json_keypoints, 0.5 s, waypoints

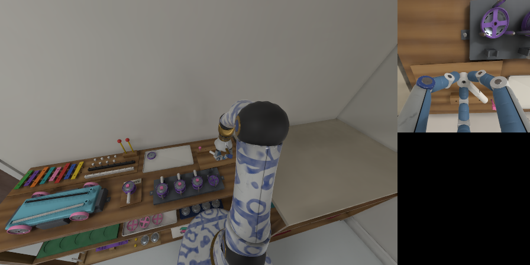R 456 -95 885, 1 1 -100, 53 85 1, 19, tips 0 -17 146, 14 8 146, -17 10 146. Base. Camera 22 133 1486, 73 -17 -66, -22 -98 0
{"arm": {"points": [455.3, -95.8, 1005.4, 446.3, -111.5, 885.2, 466.6, -78.5, 885.6], "thumb": [0.0, -16.7, 145.9], "index": [14.3, 8.0, 146.4], "middle": [-16.5, 9.6, 146.3]}, "base": [0.0, 0.0, 0.000]}

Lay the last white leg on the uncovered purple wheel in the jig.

{"arm": {"points": [376.3, -36.9, 1000.2, 365.8, -42.1, 880.2, 386.4, -30.1, 880.3], "thumb": [0.0, -8.7, 142.0], "index": [3.0, 1.7, 140.2], "middle": [-5.4, 3.8, 140.9]}, "base": [0.1, 0.1, 0.000]}
